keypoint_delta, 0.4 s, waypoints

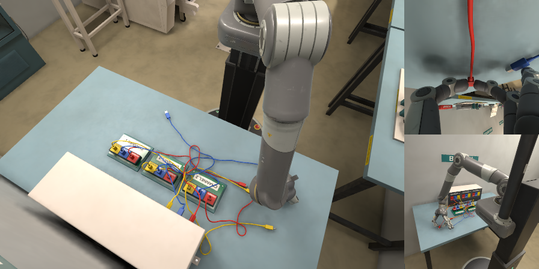R 333 816 248, 51 79 34, -40 -12 91, 9, tips 0 -18 157, 30 111 168, 0 14 160, -30 108 170. Base. Camera 839, 1 87 49, 100 -1 0

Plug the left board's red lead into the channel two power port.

R500498499497499509504501493t500502500i500498500m500497498r500501499 B500500500
